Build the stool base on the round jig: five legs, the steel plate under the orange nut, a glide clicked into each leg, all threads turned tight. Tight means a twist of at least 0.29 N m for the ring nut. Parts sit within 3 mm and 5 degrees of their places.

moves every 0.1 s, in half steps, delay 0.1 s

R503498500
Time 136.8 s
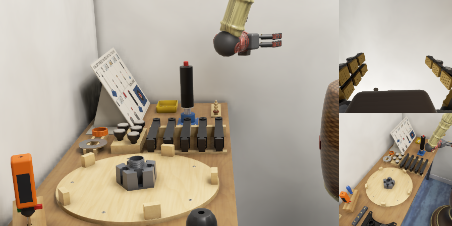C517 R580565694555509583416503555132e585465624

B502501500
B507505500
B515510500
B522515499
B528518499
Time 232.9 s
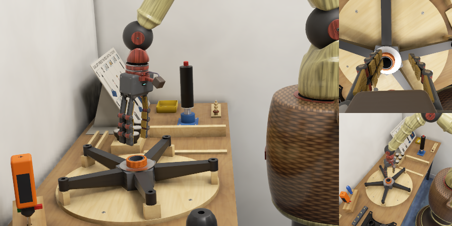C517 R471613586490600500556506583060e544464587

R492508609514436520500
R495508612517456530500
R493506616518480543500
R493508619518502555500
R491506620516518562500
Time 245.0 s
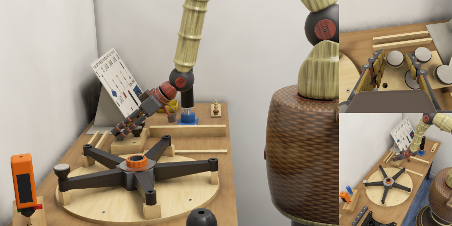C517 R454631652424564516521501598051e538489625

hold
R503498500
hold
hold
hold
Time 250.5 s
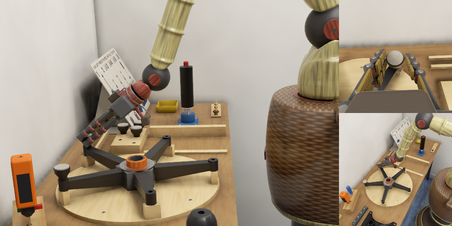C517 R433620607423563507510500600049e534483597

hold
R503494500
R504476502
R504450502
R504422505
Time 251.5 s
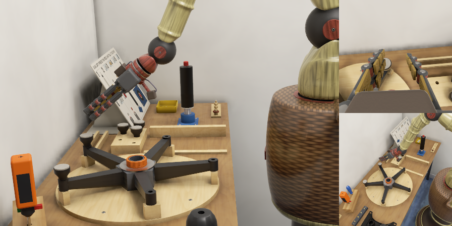C517 R440602617424564513516500599051e546468600

R565538599499520498500
R567540598500520497500
R565538599502520499500
R564536598502520499500
R561536590500520497500
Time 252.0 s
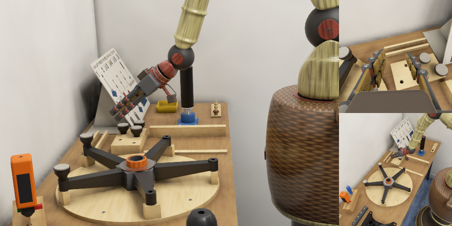C517 R460613646429565526535500594051e548472613

R553530578500516497500
R537532553502512499500
R520530527
R508516509
R501502502500502500500
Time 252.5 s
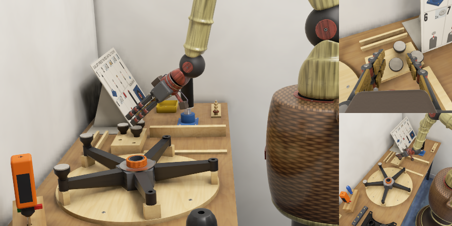C517 R468621658432566532543500590051e547477620

R502496499
hold
hold
hold
R500516500
R502534499
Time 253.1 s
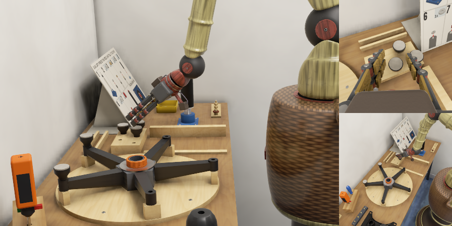C517 R468621658432566533544500590051e546477620

R503542500
R503534500
R503520500500500500500
R504512499500500500479
R502504499500500500500
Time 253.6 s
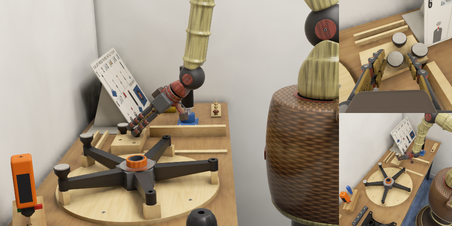C517 R468631658433566533544500590051e542485622

R502502499
hold
R503498500
hold
hold
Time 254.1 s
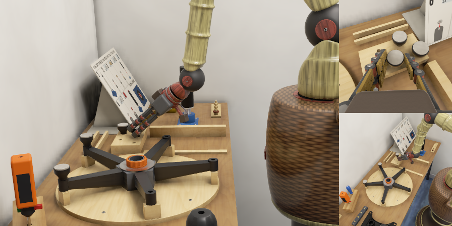C517 R468632658433566533544500590041e541486623

hold
R501494502
R503474500
R502448499
R500420494500498500500
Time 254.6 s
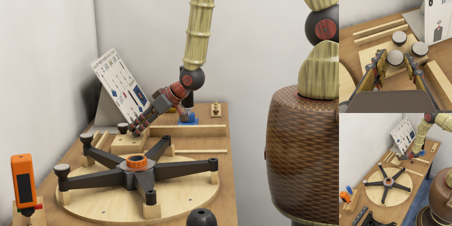C517 R468629658433566533543500590040e544481621

R503406485500496500500
R507412452500486500500
R511432417500474500500
R513462392500466500500
R515488378498460501500
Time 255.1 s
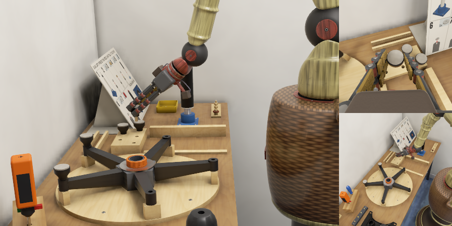C517 R469610648430566526534499594040e555467614

R515502372498458501500
R517502371498458501500
R518500370497458500500
R520500368497458500500
R518500370498456501500
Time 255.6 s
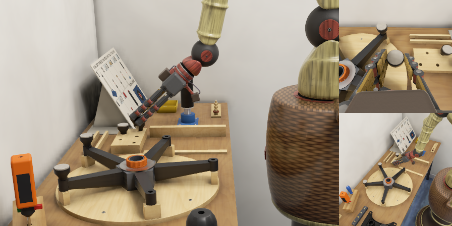C517 R473609611425566497495499600040e557464603

R518500370498456501500
R519500371497458500500
R519500371497458500500
R519500371498456501500
R519500371498456501500
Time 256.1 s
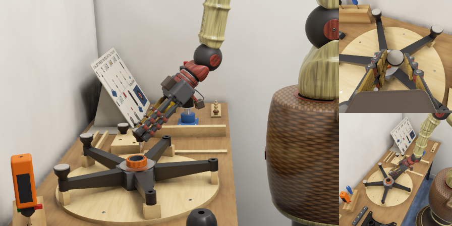C517 R477609576432566470459499591040e555464594

R521500373497458500500
R521500373497458500500
R519498371497458500500
R521500373497458500500
R520500384498460501500
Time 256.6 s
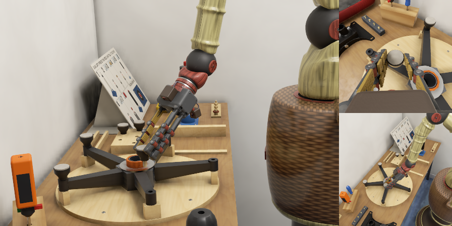C517 R481610542448566447428500570040e550466582

R517500399498466501500
R514508430497476500500
R509518461497486500500
R506514485
R503504497500498500500
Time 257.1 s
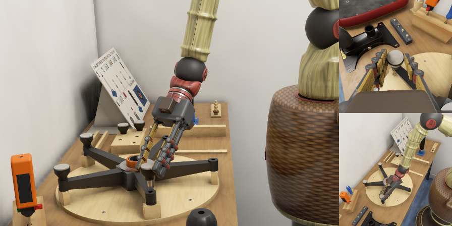C517 R483613522461566436415500552040e545470575

hold
hold
R503500500
R503502500
R504502502501500502500
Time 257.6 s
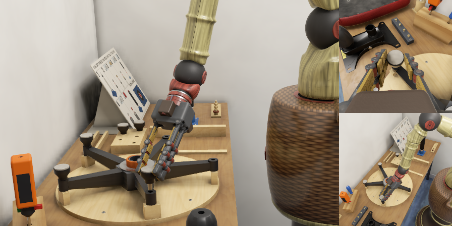C517 R483614522461566436414500552040e545470575

R503502503
R501504502
R501506502
R503516500
R503526500
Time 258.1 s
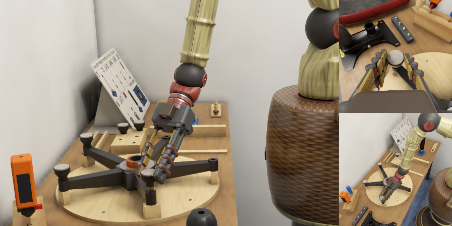C517 R483616522461566436414499552040e543472574

R503530500
R501528502
R505526503
hold
R506526500
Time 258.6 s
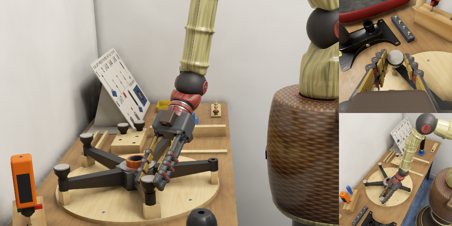C517 R483620522460564435414499551040e540476574

hold
R506522500
R504512502
R504502502505502496500
R504492502
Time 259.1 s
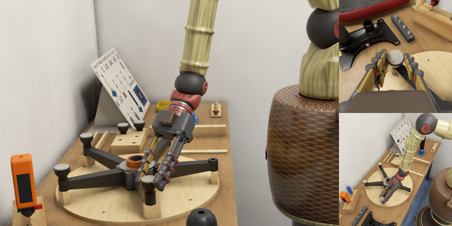C517 R483620522460565435414499551040e540476574

R504484502
R504482502
hold
Re489496499
hold
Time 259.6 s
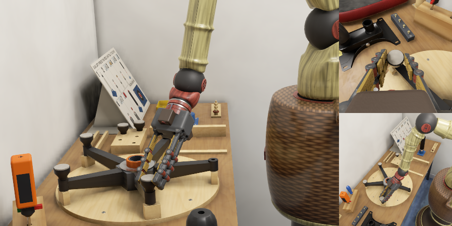C517 R483619522461566436414500552040e541473574

hold
R506494500
R507500502500500500511
R507502502
hold
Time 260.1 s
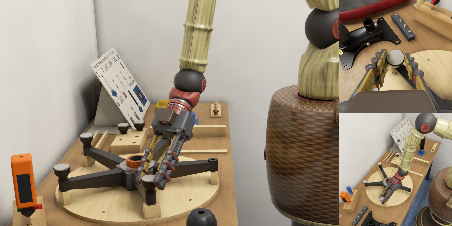C517 R483619522462567436414499551040e541474574

hold
hold
hold
R501492502
R503472500
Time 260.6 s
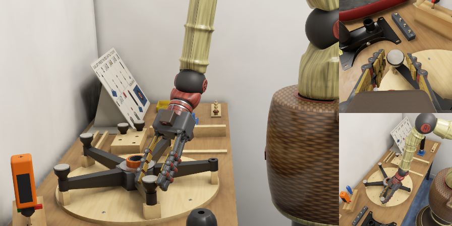C517 R484620522461567436414500551051e541474574

R501448504498502501500
R498426520500506500500
R495422544500512500500
R485450581500520500500
R476488614500528500500
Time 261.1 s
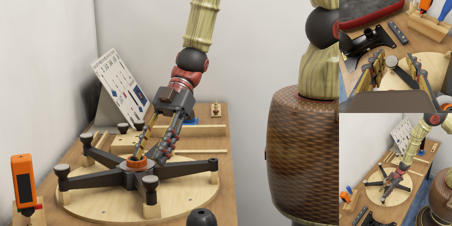C517 R483605528457566439418499557051e550463578

R471510630500534500500
R472514631500534500500
R473512630500534500500
R475510631503536500500
R475510631503536500500
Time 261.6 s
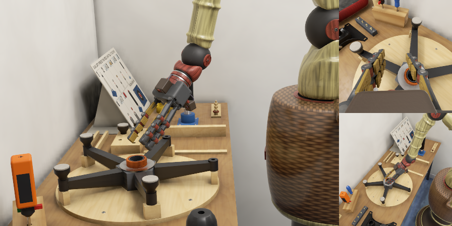C517 R475608566440566456441500581051e551463595

R475512631502536499500
R473514633502536499500
R473512633501536502500
R476512633501536502500
R475512634503536500500
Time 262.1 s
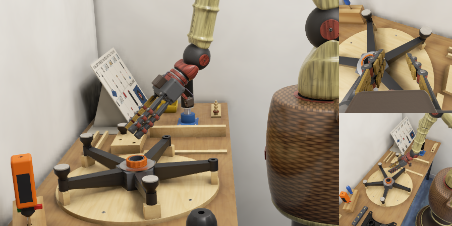C517 R468611601429566476469501595051e550467608

R473512633502536499500
R475512631502536499500
R476510633503536500500
R476510633503536500500
R476512633502538499500
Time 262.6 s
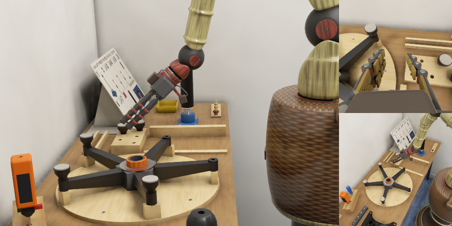C517 R462615633426567497497500600051e548470617

R475512631502536499500
R475510623501534502500
R481510608501530502500
R489516574502522499500
R494522542502512499500
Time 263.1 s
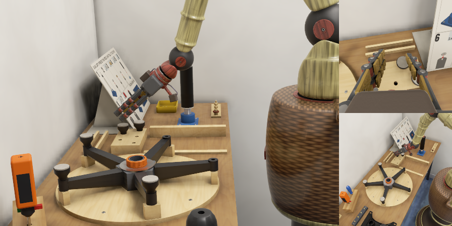C517 R456618664428567518525501597051e545477628

R499516517503506500500
hold
hold
hold
hold
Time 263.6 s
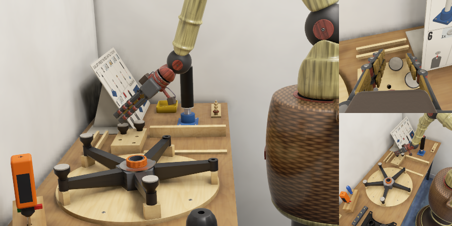C517 R456621668429567522529500596051e544480629

hold
hold
R502498499
hold
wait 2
R500514500
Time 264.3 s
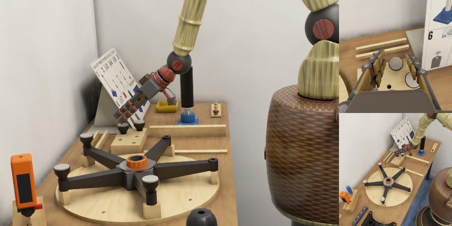C517 R455621668429567522529499596051e543481629

R500532500497502500500
R502540499
R503534500
R504522499
R503512497501500502479
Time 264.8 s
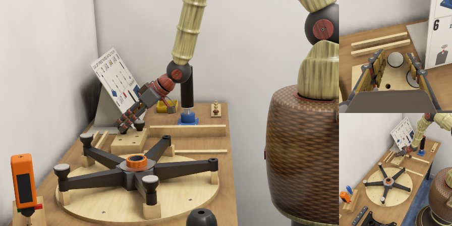C517 R455630668429567522530501595051e540486632

R502504499
R502502499
hold
hold
hold
hold
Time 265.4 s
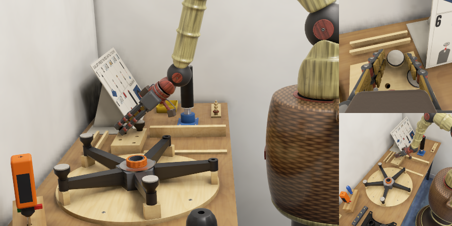C517 R455632668429567522530500595051e539489632

hold
R503494500
R503476500
R502452499
R505424496
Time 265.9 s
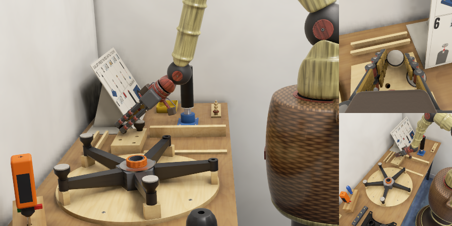C517 R455627668429567522530500595040e541485631

R511410488
R527414467
R546430443500498500500
R563460423
R574486411500496500500
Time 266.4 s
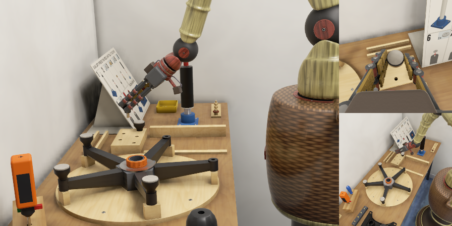C517 R464609657429567522529500596040e553468620

R577502406
R579504407
R579504407499496498500
R579504407e516488457
R572504415
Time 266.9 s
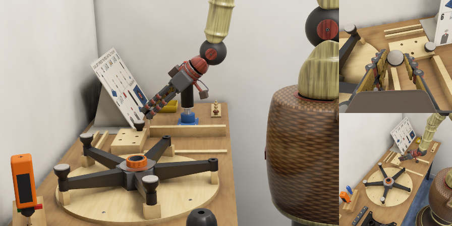C517 R483609634428567520527500596040e560464610

R561504427498498501500
R542514451
R523520475
R509516492
R504504499500498500500
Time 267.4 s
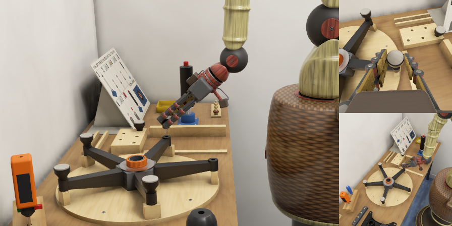C517 R494613620428567519526500597040e561465602

hold
hold
hold
R501496502
hold
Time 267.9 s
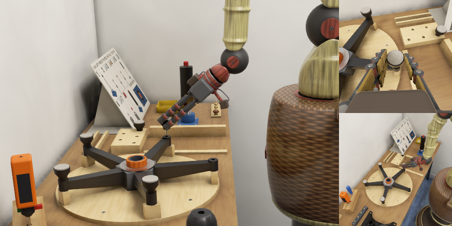C517 R494613619428567519525500597040e561464602

hold
R503496503
hold
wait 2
R501500502
R500502500
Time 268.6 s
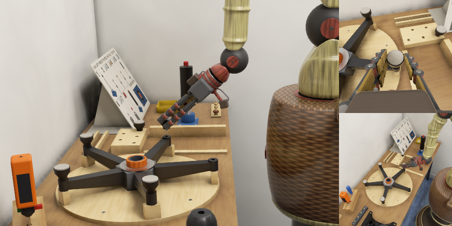C517 R494613620428567519525500597040e561464603

R501504502
R503504500
R503506500
R503506500
R504516502
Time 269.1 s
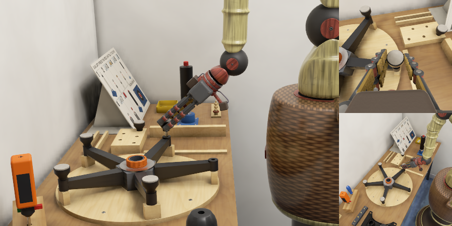C517 R494615620428567519525500597040e559466603

R501524502
R501530502
R503528500
R506522500
hold
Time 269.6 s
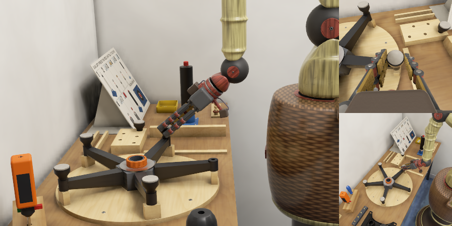C517 R494620620427565519526500597040e554472604

hold
R504510499
R504500499
R504492499499500496500
R504484499
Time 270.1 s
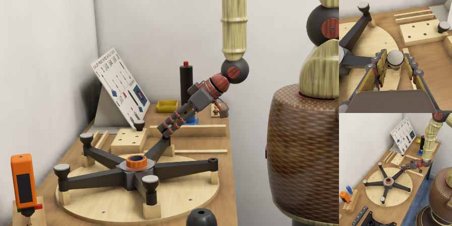C517 R494620620427566519525500597040e555471604

R503482500
hold
hold
R504494502
R504500502497500503511
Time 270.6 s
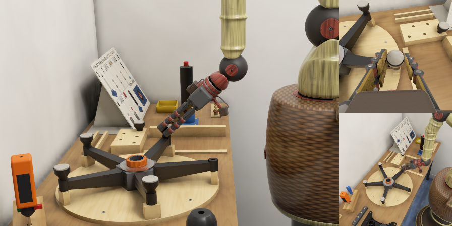C517 R494619620428567520526498597040e556469603

R504502502
hold
hold
hold
hold
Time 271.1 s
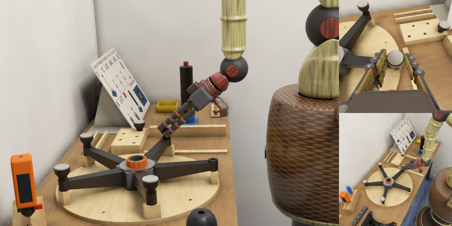C517 R494620620428566519526500597048e556470604

hold
hold
R501494502
R501476502
R501454502
R498432510
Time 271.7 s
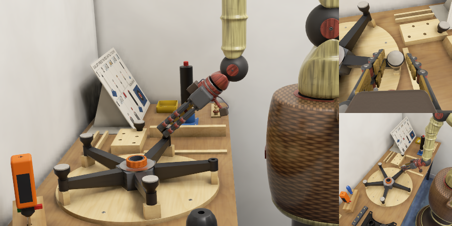C517 R494616620428566519526500597051e559466603

R491424526500504500500
R475450560499510498500
R458486590499514498500
R448510606500516497500
R450514608500518497500
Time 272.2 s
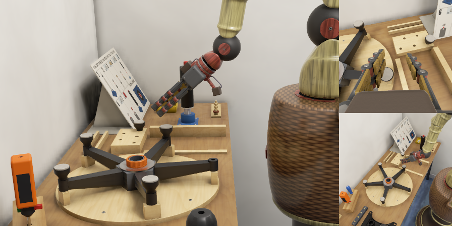C517 R487606634430567524533500595051e564460608

R454514607499518498500
R456514606500518500500
R454514607500518500500
R456518603500516497500
R463530583502514499500
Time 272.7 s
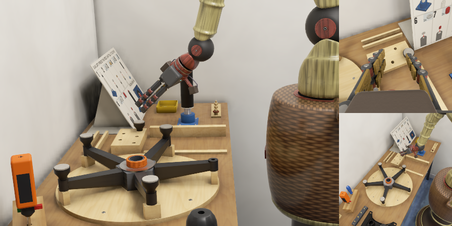C517 R474611663436569534547501588051e555468621

R474542559500510500500
R489544527500506500500
R498534507
R503518497
hold
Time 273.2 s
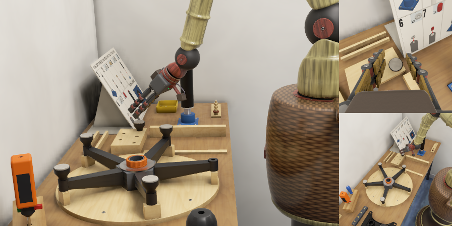C517 R469620674439570537552500585051e548476627

hold
hold
hold
hold
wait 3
R503516497
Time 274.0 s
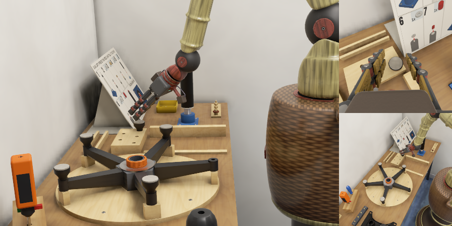C517 R469621674438569537552500585051e547477627

R503534497
R502542499
R502534499
R503522497
R503510497501500502479
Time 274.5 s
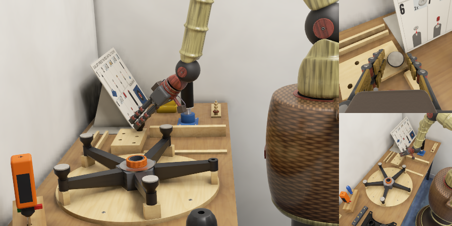C517 R469630674438569537552500585051e543484629

R503504500
R503504500
hold
hold
hold
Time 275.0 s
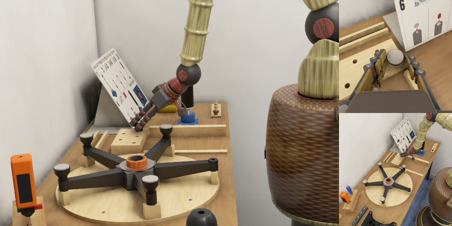C517 R469632674438569538552500585042e542486630

hold
hold
R502492499
R502470499
R502444499
